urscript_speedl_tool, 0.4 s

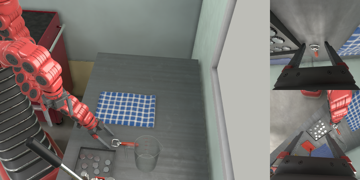R -283 841 678, 0 100 0, 78 0 63, 80. L -117 1169 796, 57 82 -11, 19 0 98, 68. Camera 1184, 1 71 70, 100 -1 0

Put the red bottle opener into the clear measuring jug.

speedl(in_tool([0.000, 0.000, 0.000, 0.00, 0.00, 0.00]), a=5) # right
rq_move(0) # right
speedl(in_tool([-0.004, 0.004, -0.004, 0.00, 0.02, 0.00]), a=5) # left
rq_move(166) # left
